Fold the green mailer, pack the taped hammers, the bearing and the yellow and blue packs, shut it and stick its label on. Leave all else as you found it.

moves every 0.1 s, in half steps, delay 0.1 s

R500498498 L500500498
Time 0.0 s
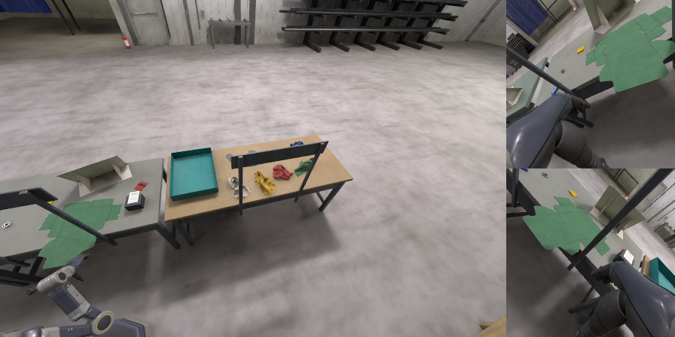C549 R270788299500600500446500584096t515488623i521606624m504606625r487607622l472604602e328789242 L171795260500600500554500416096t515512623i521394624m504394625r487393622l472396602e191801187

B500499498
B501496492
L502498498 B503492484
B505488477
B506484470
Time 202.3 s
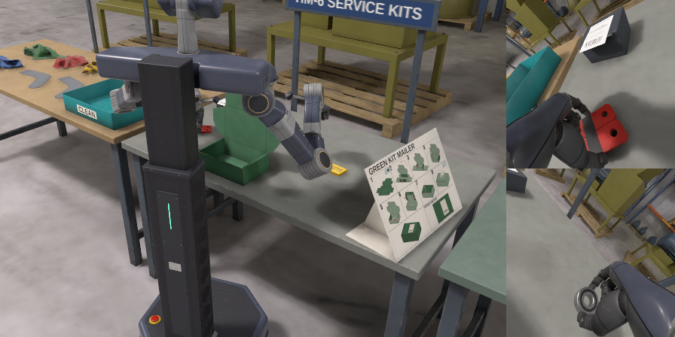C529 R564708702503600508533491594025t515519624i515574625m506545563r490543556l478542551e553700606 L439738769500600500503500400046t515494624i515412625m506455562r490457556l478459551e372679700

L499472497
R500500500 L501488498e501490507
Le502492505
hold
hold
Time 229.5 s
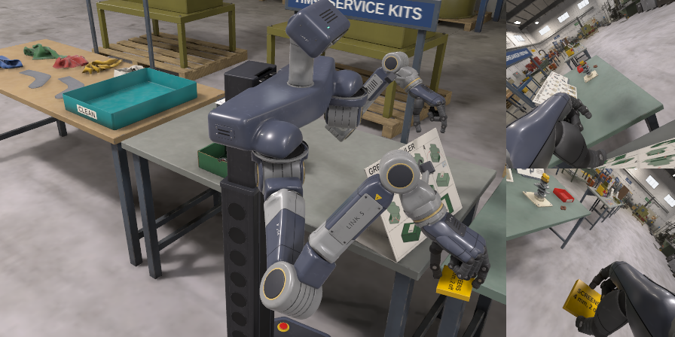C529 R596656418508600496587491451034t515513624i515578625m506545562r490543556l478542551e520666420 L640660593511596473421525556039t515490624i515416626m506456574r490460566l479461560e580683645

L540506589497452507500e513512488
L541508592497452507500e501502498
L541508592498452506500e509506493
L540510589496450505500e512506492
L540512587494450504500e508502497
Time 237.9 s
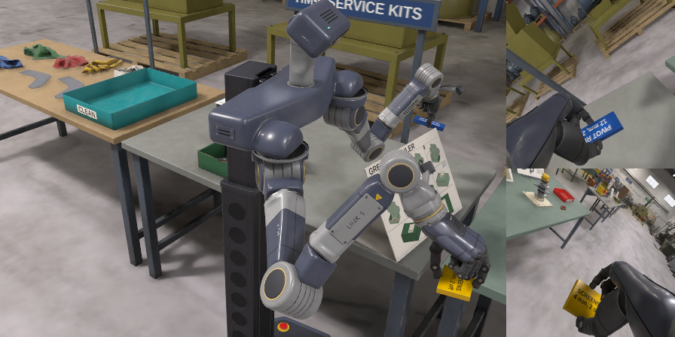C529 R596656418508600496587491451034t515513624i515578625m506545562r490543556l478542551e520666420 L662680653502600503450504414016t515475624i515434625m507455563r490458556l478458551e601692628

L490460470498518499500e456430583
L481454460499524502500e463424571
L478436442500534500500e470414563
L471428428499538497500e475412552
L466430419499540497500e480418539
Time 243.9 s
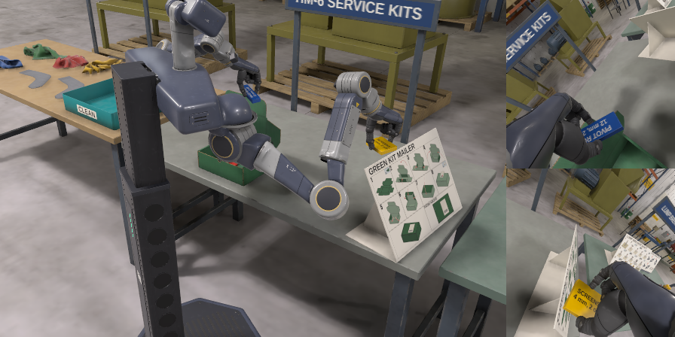C529 R592656565508600504588491547034t515513624i515578625m506545562r490543556l478542551e548666498 L494656664508600504412509454016t515475624i515434626m507455563r490457556l478458551e420633701

B465532575
B466531573
B469530569
B472527563
B475524554
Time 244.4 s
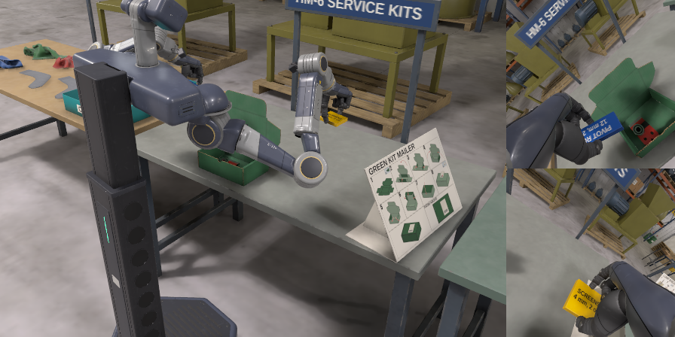C529 R566656607507600506573491568034t515513624i515578625m506545562r490543556l478542551e540666535 L447656678507600506426509433016t515475624i515434626m507455563r490457556l478458551e360633694

B479520544
B485515534
B491510523
B496504510
hold
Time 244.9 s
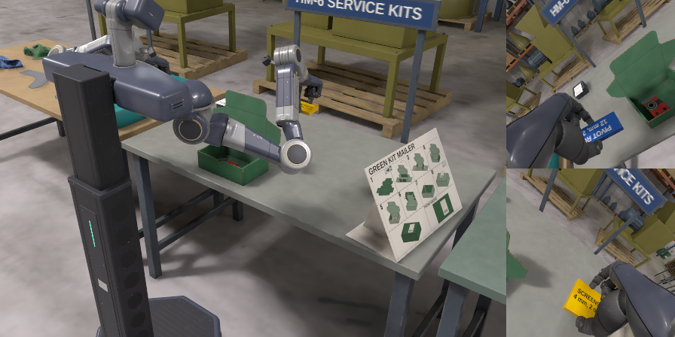C529 R545656630506600507562491578034t515513624i515578625m506545562r490543556l478542551e532666554 L416656681506600507438509422016t515475624i515434626m507455563r490457556l478458551e329633683

hold
hold
hold
hold
hold
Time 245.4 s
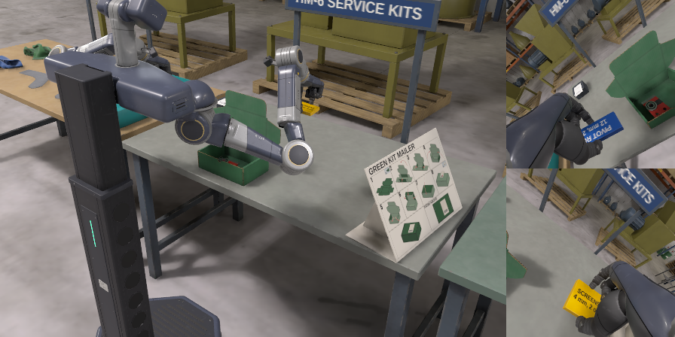C529 R546656630506600507562491578034t515513624i515578625m506545562r490543556l478542551e532666554 L417656680505600507438509422016t515475624i515434626m507455563r490457556l478458551e328633683

hold
hold
R474526517e499498491 L515532517
R445554536499500502500e496510500 L530568538
R432564541497500501500e493526519 L533582546
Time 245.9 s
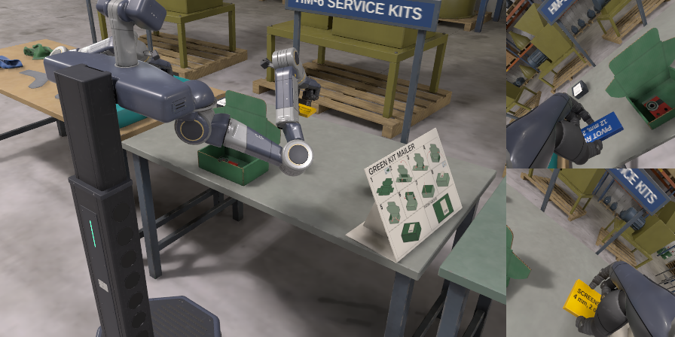C529 R542660632505600507562491578034t515513624i515578625m506545562r490543556l478542551e531666553 L420661683505600507438509422016t515475624i515434626m507455563r490457556l478458551e329635683

R432564541497500501500e491532529 L535582546
R433562538e488534530 L535580546
R432560535499498502500e487532533 L533574541
R430560534499498504500e486530535 L521546523
R429560536497500503500e488524540 L506516507
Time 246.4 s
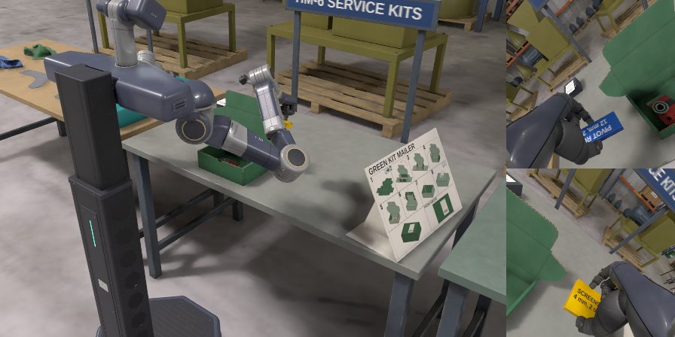C529 R524678644504600505561494579034t515513624i515578625m506545562r490543556l478542551e529674560 L429682696505600506438508422016t515475624i515433626m507455563r490457556l478458551e333647687

R429560538
R429560538499500502500
R430558539
R432558540497500501500
R432560540497498501500e479516548 L501498498
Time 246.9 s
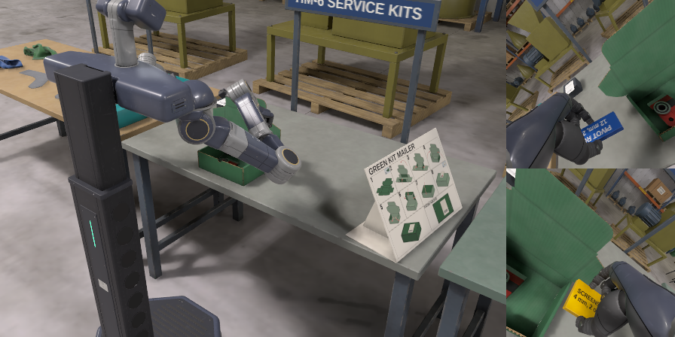C529 R506694654502600503562496579034t515513624i515578625m506545562r490543556l478542551e524682572 L429683696505600507438509422016t515475624i515434626m507455563r490457556l478458551e334648687

R434562540497498501500e478516545
R439566538499500502500e472522538
R447566530499500502500e471524529
R467540517
hold
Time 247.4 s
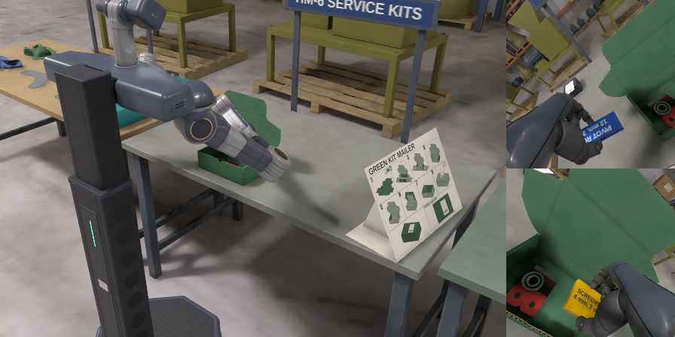C529 R489712665501600501561499579034t515513624i515578625m506545562r490543556l478542551e517687583 L429683696505600507438509422016t515475624i515434626m507455563r490457556l478458551e334648687

hold
hold
hold
hold
L498498495
hold
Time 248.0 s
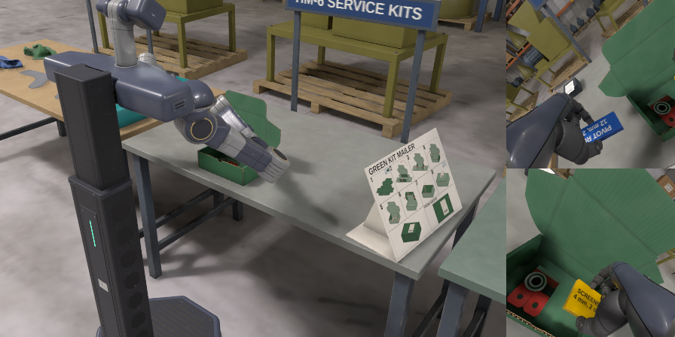C529 R488714666501600501561499579034t515513624i515578625m506545562r490543556l478542551e516688584 L430683696505600507438509422016t515475624i515434626m507455563r490457556l478458551e334648687

hold
hold
R509518516500502500500
R517542533
R512560524500502500500
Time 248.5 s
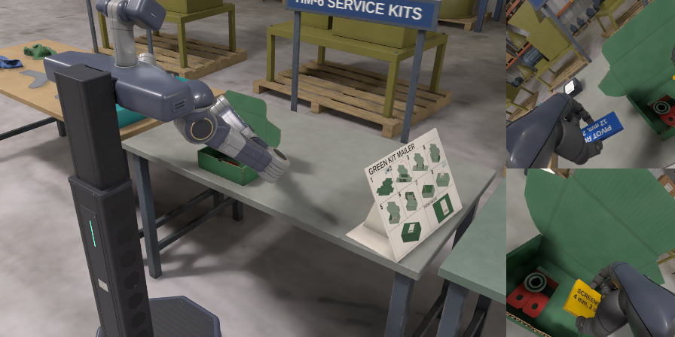C529 R489715667501600501561499579034t515513624i515578625m506545562r490543556l478542551e515688584 L429683696505600507438509422016t515475624i515434626m507455563r490457556l478458551e334648687

R505572509e487522484
R501576498e487522480
R501570496e487522480
R499552497e488516487
R499534497
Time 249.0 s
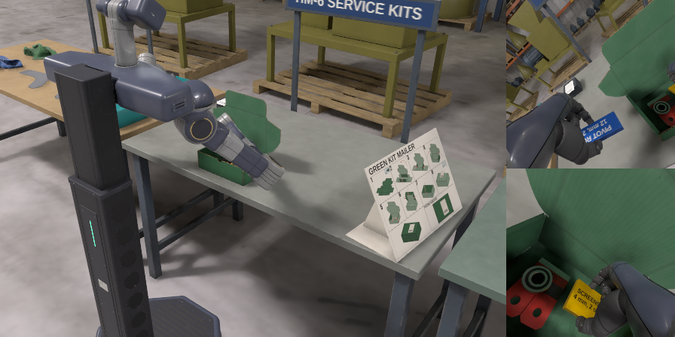C529 R490735671501600500562499578034t515513624i515578625m506545562r490543556l478542551e512694581 L429683696505600507438509422016t515475624i515434626m507455563r490457556l478458551e334648687

R501514498
hold
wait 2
Rt500509499i501491499
Rt500501500i500500501
R500492496t500499500i500502500
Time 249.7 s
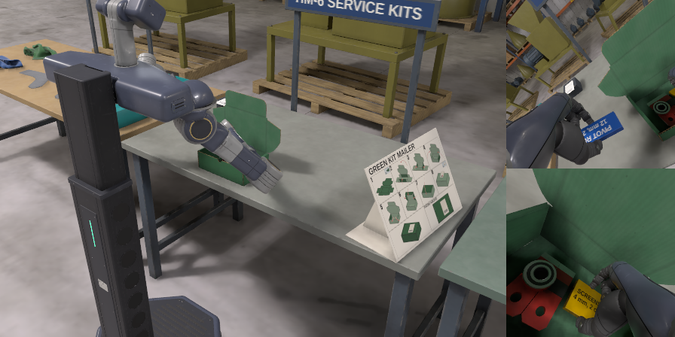C529 R490739671501600501562499578035t515512624i515578625m506545562r490543556l478542551e511695580 L429683696505600507438509422016t515475624i515434626m507455563r490457556l478458551e334648687

R500478496t500498500i500503500
R501448498t500496500i500503499
R499418497t500493500i500507500m500499503r500499502l500499501e519472523 L504500495
R500404496500498500500t500495500m500499506r500498504l501497503e524464527 L533514481499500502500
R501406487500492500500r500499503l500499504e526466517 L567532467
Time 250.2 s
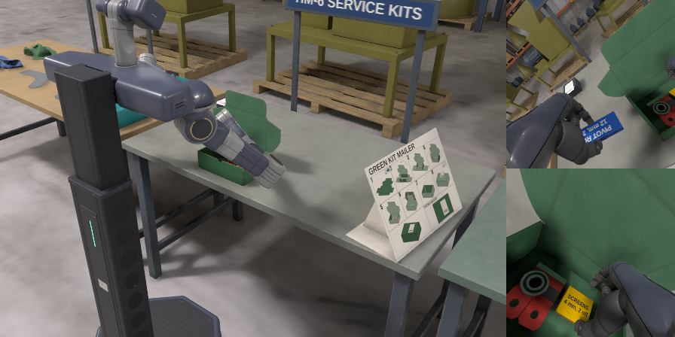C529 R490725671501600501562499578043t514506624i514585625m506545564r490542557l478541551e513692582 L430684695505600507438509422016t515475624i515434626m507455563r490457556l478458551e334648688

R513424456503478499500t501500500m500500506r500499506l500499503e531478467 L585542461497500503500
R532444420503466497500m500500505l500499505e534492406 L587544460
R550470402505462498500m500499505r500499505e523500363 L584542456497500501500
R563492398504462500500r500500502l501500504e507500339 L583540456497500501500
R567498398504462500500r500500502e488490331 L583538456499500502500
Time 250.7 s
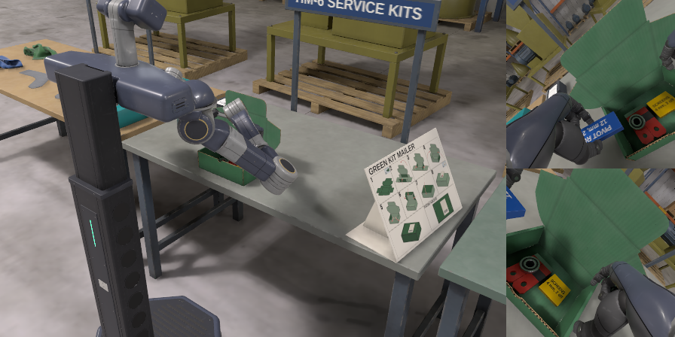C529 R499710654502600504540495592045t515506624i514587625m506543573r490540565l478539558e520687566 L453696685503600504438505422016t515475624i515434626m507455563r490457556l478458551e363651700

R569496398505460498500e475474337 L585538454499500502500
R563492402505462498500 L585540454497500503500
R554488409504466500500 L583540454
R531488444502478501500 L579544454497502501500e592524475
R510494480 L568550459497502501500e578522471
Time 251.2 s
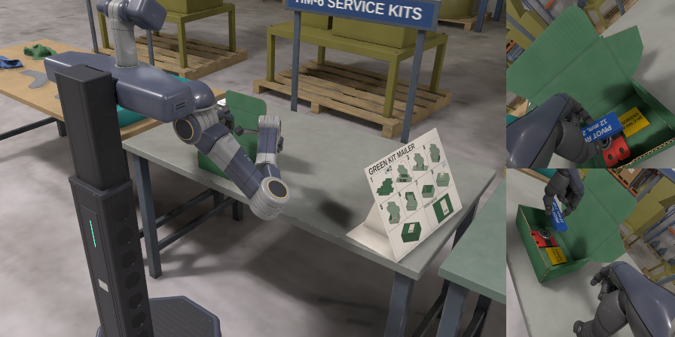C529 R515708628501600510507490599045t515506624i514587625m506543574r490540566l479539560e513681524 L477708672500600502438501422016t515475624i515434626m507455563r490457556l478458551e394658699

R501500498 L540534475498500499500e544516481
L511510494
R496498500 L497496501
hold
hold
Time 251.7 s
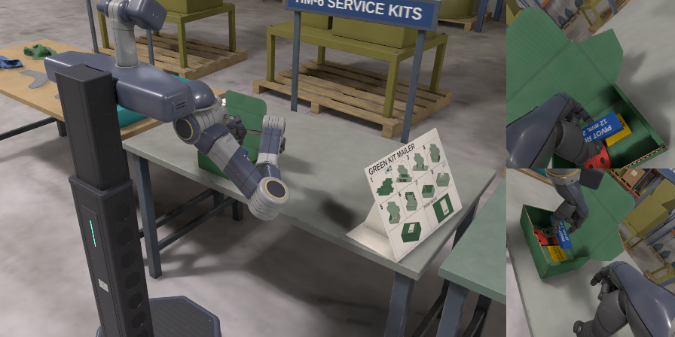C529 R516708628500600509505491599045t515506624i514587625m506543574r490540566l479539560e512680522 L484714668500600501437500422016t515475624i515434626m507455563r490457556l478458551e405661695

L498498499
hold
R497502501 L497498501
hold
hold
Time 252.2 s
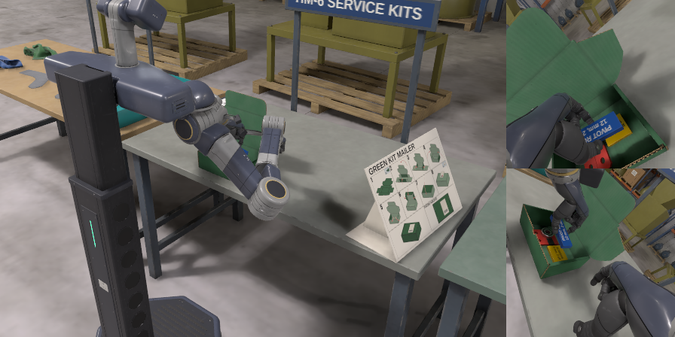C529 R516709628500600509506491599045t515506624i514587625m506543574r490540566l479539560e512680522 L485714668500600501437500422016t515475624i515433626m507455563r490457556l478458551e405661695

hold
L512514518
L524534531
L516554524e501522492
L505566509e499526491
L497566501e500528489
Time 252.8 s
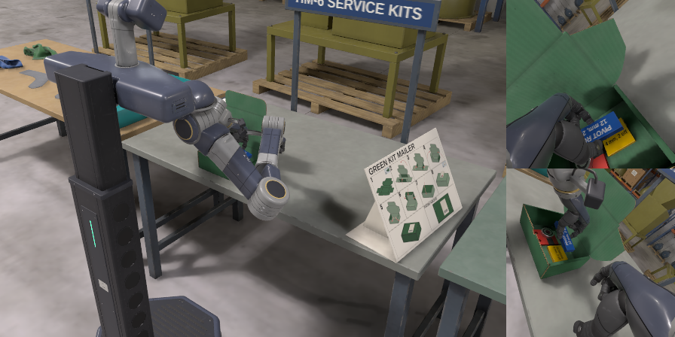C529 R516709628500600509506491599045t515506624i514587625m506543574r490540566l479539560e512680522 L488719672500600500437500422016t515475624i515433626m507455563r490457556l478458551e405664694

L496560499e500528489
L496546499e499522491
L496532499
L497514501
Li503517495
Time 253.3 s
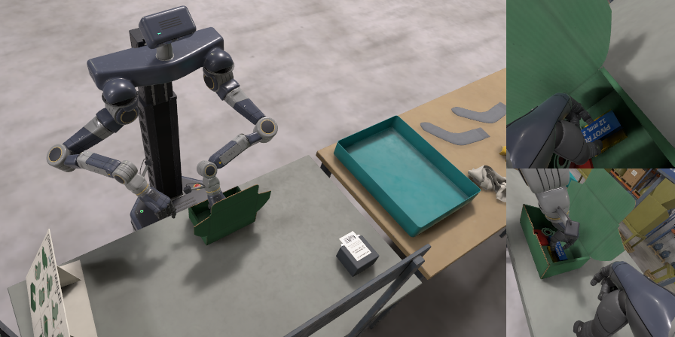C551 R444847472509600497592491462045t515506624i514587625m506543574r490540566l479539560e346819510 L496875482501600500447500585016t515475624i515434625m507455563r490457556l478458551e541809556

hold
hold
Le496520508
Le487550521
Le478568531
